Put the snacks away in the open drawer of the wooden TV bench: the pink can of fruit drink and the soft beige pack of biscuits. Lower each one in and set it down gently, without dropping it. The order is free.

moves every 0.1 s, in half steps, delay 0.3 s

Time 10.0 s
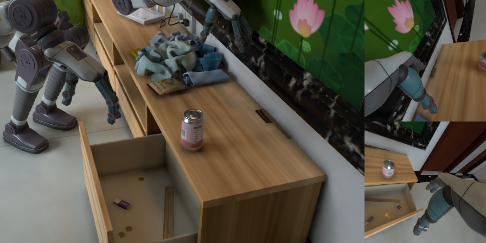C532 R443633480500600501590501456119t521486652i530630654m506630655e312600521 L533627580500600499410501544119t521514652i530370654m506370654e449622676

hold
L491504498500502500500t500497501i500503501m500504500e506500511
L480508494500506500500t500496501i500505501m500505500e516498528
L461516489500512500500t500496501e521496547
L444524486500516500500t500493502i500504501m500503500e526494562
L427538492500522500500t500499500i500500499m500501500e523494577
L417548504500528502500i500499500e495510570
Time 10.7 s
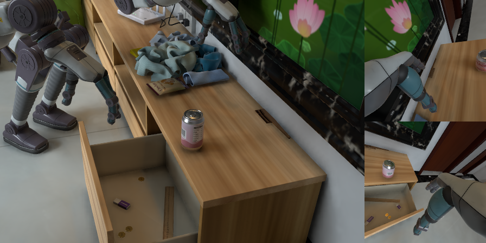C532 R443633480500600501590501456119t521486652i530630654m506630655e312600521 L529629579501600499412501548114t522510653i530375655m506374654e451621681

L418556520498530502500e462528565
L423560535498530502500
L435560551498530502500i500501500
L441560562500528502500
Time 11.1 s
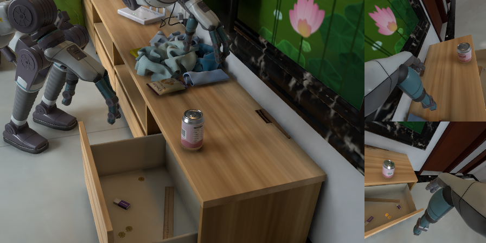C532 R443633480500600501590501456119t521486652i530630654m506630655e312600521 L513638579501600500422501563113t522508653i530374655m506375654e450623695

L446562568500526502500
L446562568500526502500
L451556563500526502500
L456550555500522502500
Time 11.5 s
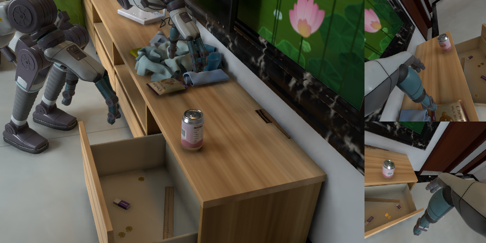C532 R443633480500600501590501456119t521486652i530630654m506630655e312600521 L500651591501600500437501577113t522509653i530376655m506375654e443626714

L466540543500516502500
L475530529500512502500
L487516517500508502500
L495506507
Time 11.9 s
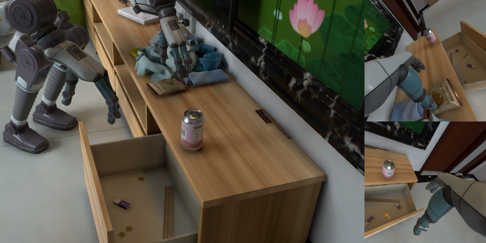C532 R443633480500600501590501456119t521486652i530630654m506630655e312600521 L491661602501600500450500586113t522509653i530376655m506375654e438625730

hold
hold
L502502500
L500514498
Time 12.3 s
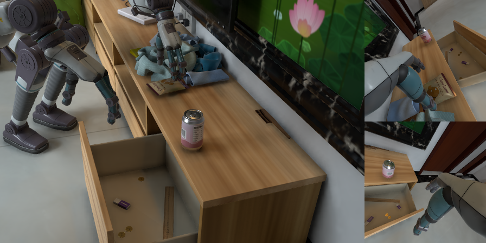C532 R443633480500600501590501456119t521486652i530630654m506630655e312600521 L489663605500600500453500588113t522509653i530376655m506375654e437625734

L498528498500502500500
L496548499
L498560498500502500500
L496558499
L498546500
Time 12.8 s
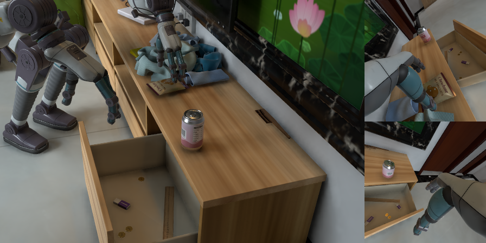C532 R443633480500600501590501456119t521486652i530630654m506630655e312600521 L489667604500600500453500589113t522509653i530376655m506375654e436625733

L498536500
L500528500
L500522500
L500518500
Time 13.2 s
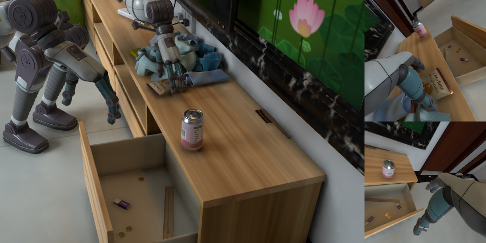C532 R443633480500600500590501456119t521486652i530630654m506630655e312600521 L488678604500600501454499589113t522509653i530376655m506375654e434626733

L500512500
hold
hold
L498510502m500498501
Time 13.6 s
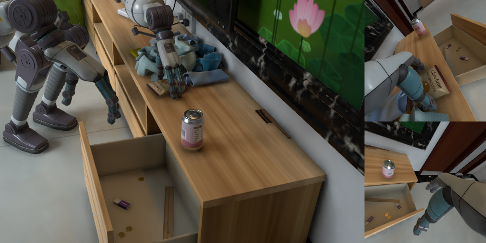C532 R443633480500600500590501456119t521486652i530630654m506630655e312600521 L489682604501600499454501589112t522509653i530376655m506376654e433627733

Lt500497500i500502500m500502501
L498504502t500494500i500505500m500506501
L500498502t500491500i500508500m500510500
L500498502t500489500i500509500m500513500
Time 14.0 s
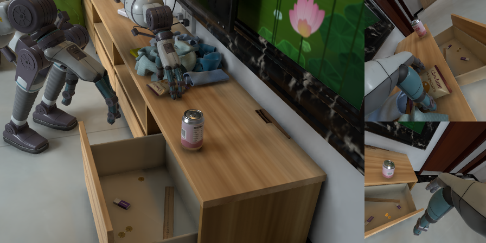C532 R443633480500600500590501456119t521486652i530630654m506630655e312600521 L489682604501600499454502589112t522509653i530376655m506377654e432627733

Lt500493500i500510500m500511500
Lt500494500i500504500m500504500
Lt500495500i500504500m500504500
Li500501500m500501500
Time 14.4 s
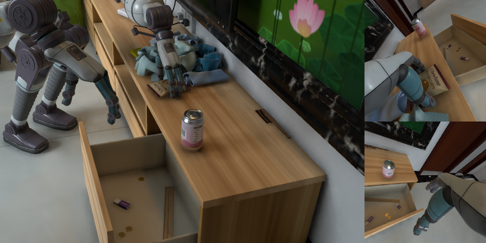C532 R443633480500600501590501456119t521486652i530630654m506630655e312600521 L489681604500600500454500589091t522498653i530386655m506387654e433627733

Lt500493500i500504500m500503500
Lt500489500i500507500m500504500
L500498498m500505500
L497486493t500494500m500505500
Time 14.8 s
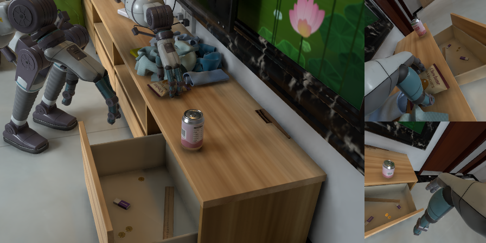C532 R443633480500600501590501456119t521486652i530630654m506630655e312600521 L489681604500600500454500589083t522493653i530389655m506390654e433627733

L491472485i500504500m500504500
L485456474m500503500
L478448459500502500500t500499500i500502500m500503500
L468454441
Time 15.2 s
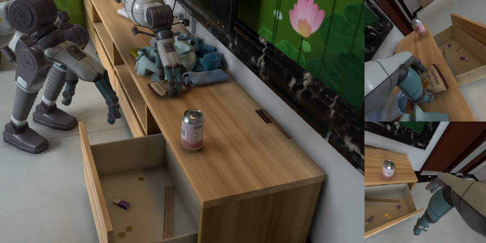C532 R443633480500600501590501456119t521486652i530630654m506630655e312600521 L488680603500600500454500589070t522486653i530395655m506395654e433627732

L459470424500502500500e502514436
L452484412500504500500
L449494406500504500500t500499500
L447500404500504500500
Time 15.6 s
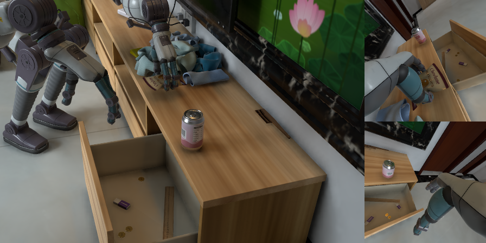C532 R443633480499600500590501456119t521486652i530630654m506630655e312600521 L482670594500600500455500589069t522486653i530396655m506397654e434629722

L449500404500504500500
L447500404500504500500t499500500
L447504404500504500500
L449518408498504498500
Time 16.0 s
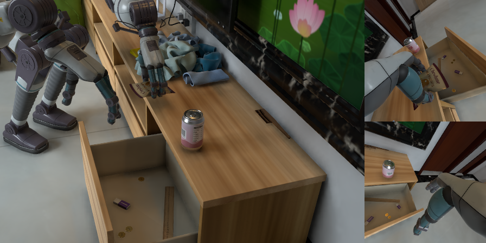C532 R443633480499600500590501456119t521486652i530630654m506630655e312600521 L472669574500600500457500590069t522486653i530396655m506397654e431632704

L454538419498504498500t500499500
L467560443e482502459
L481570467500502500500
L494562489
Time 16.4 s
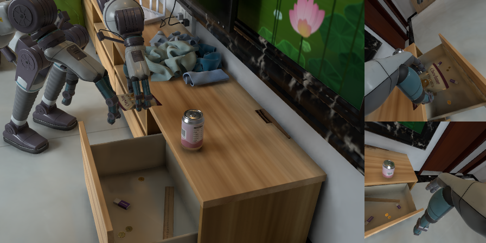C532 R443633480499600500590501456119t521486652i530630654m506630655e312600521 L461672554500600500460500592070t521487653i530396655m506397654e426633687

L498542498
L500522502
hold
hold
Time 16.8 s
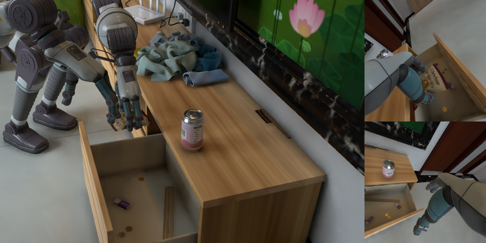C532 R443633480499600501590501456119t521486652i530630654m506630655e312600521 L458684548500600501461499592069t521487653i530396655m506397654e424634684

hold
L498514500
L498534500
L498560500
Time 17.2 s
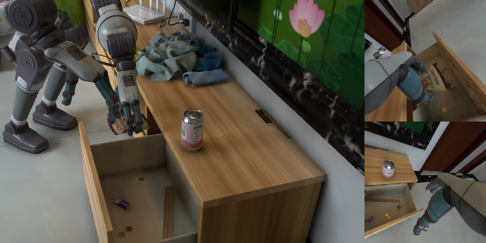C532 R443633480500600501590501456119t521486652i530630654m506630655e312600521 L458686548500600500461500592069t521487653i530396655m506397654e424634684

L500580502
L498596502
L498604502498500498500
L498608502
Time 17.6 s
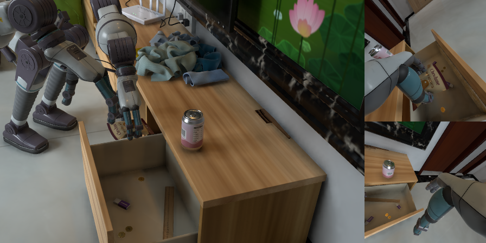C532 R443633480500600500590501456119t521486652i530630654m506630655e312600521 L457695548500600501461499592069t521487653i530396655m506397654e422634683

L498610502e495496474
L498608500
L500608502
L496608501e519486453
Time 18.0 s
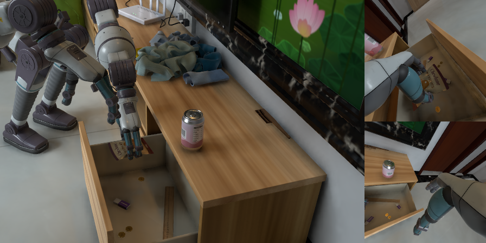C532 R443633480499600500590501456119t521486652i530630654m506630655e312600521 L457717548500600500461500592069t521487653i530396655m506398654e420634679

L498604502e540476445
L503588504e540472441
L503570504e525472440
L502548502e512478449
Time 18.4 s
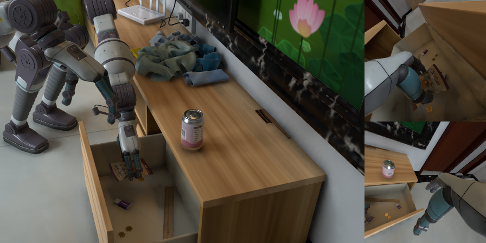C532 R443633480499600500590501456119t521486652i530630654m506630655e312600521 L456740548500600500461500592069t521487653i530396655m506398654e423631669

L502530500e505484460
L500522500e502488469
L502518500
R500500500 L500518500
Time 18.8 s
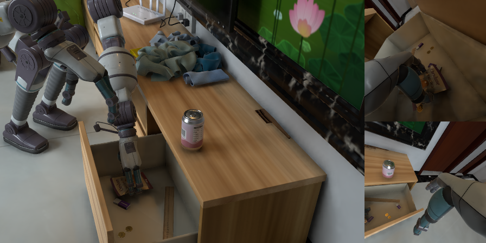C532 R443633480499600500590501456119t521486652i530630654m506630655e312600521 L456753549500600500461500592069t521487653i530396655m506398654e426626658

L500514500
hold
hold
L500504502
